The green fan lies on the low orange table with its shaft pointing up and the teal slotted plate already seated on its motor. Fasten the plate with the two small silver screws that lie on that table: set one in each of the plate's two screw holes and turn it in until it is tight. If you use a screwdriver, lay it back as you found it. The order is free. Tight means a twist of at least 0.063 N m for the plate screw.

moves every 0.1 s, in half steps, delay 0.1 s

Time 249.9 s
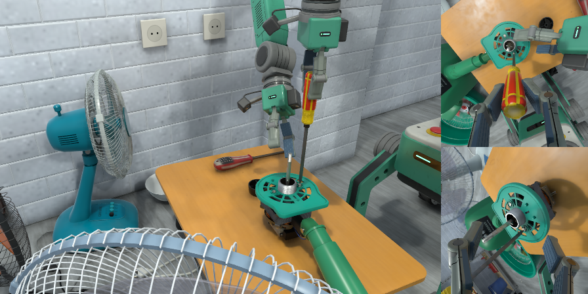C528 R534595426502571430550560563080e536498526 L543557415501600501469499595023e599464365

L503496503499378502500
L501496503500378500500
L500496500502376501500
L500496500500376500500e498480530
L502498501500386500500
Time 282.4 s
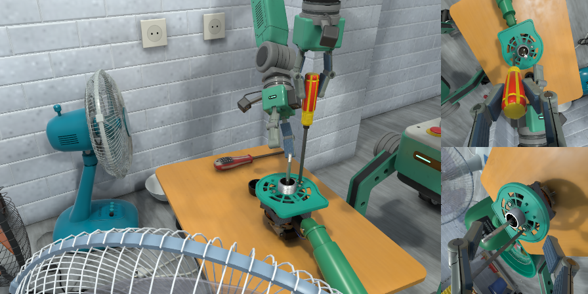C528 R534595426502571430550560563080e536498526 L542559416499600500402499481023e599456372

L503504499499508502500
L503502499500550500500
L504502500500594500500
L505502498500618500500
L505502498500624500500
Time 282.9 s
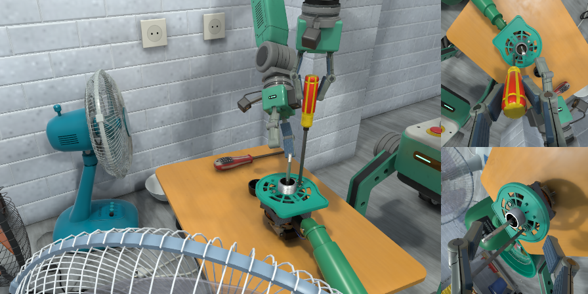C528 R534595426502571430550560563080e536498526 L543559416499600501411499547023e599460369

L503502497500624500500
L503502497501624498500
L503502497501624498500
L502502496501624498500
L502502496500624500500e498526495
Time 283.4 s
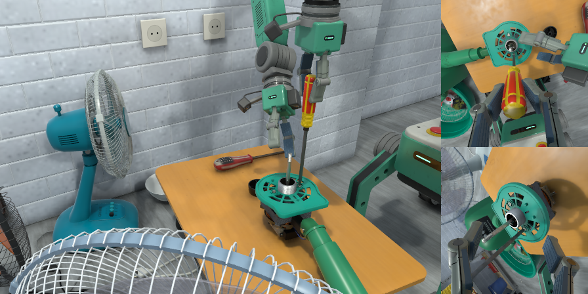C528 R534595426502571430550560563080e536498526 L542559415501600501492499600023e599467364

L502502496500626500500
L502502496500626500500
L501502498501624498500
L501502498498624499500
L500502500498624499500
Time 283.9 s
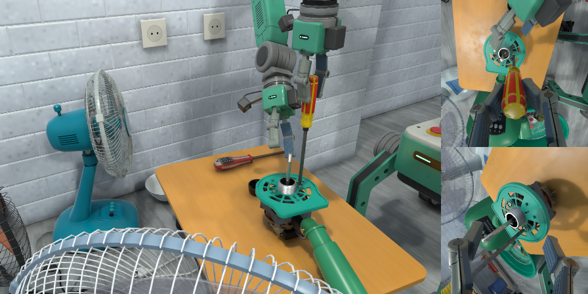C528 R534595426502571430550560563080e536498526 L542559415501600500586499550023e599471362

L500502500498624499500
L500502500500624500500
L500502500500624500500
L500502500500626500500
L502502501498626499500
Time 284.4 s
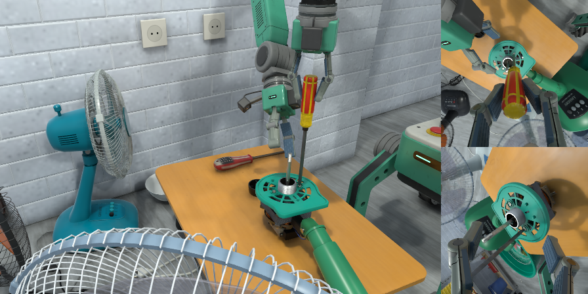C528 R534595427502571430550560563080e536498526 L541559415500600498576499435023e599475361

L502500501498626499500
L504496502500624500500
L504490502500608500500
L502488501498524499500
L501492498500434500500
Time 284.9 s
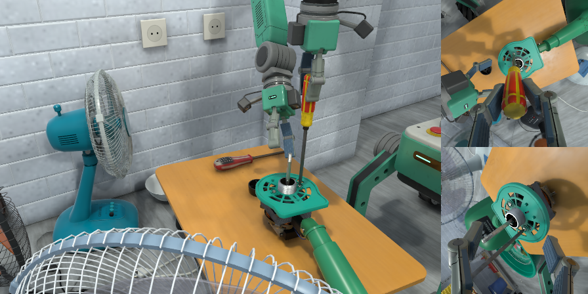C528 R534595426502571430550560563080e536498526 L542558415499600498514498401023e600475360

L502496496500388500500e496492509
L502496494500378500500
L503496499499378502500
L503498497499378502500
L505496498501378503500
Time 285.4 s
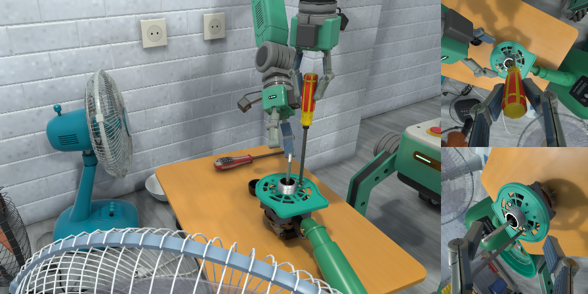C528 R534595427502571430550560563080e536498526 L542558415501600498597498476023e599473362

L504494500502378501500
L504496500502378501500
L504498500500378500500e501484509
L504496500500376500500
L504494500499376502500
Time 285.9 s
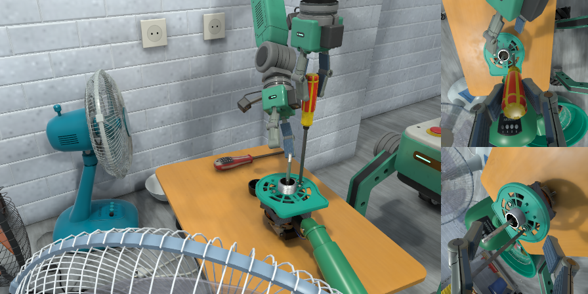C528 R534595426502571430550560563080e536498526 L542558415502600500572499569023e599469363

L504496500499378502500
L504496502500378500500
L504496502500378500500
L504496502501378503500
L504496502501376503500
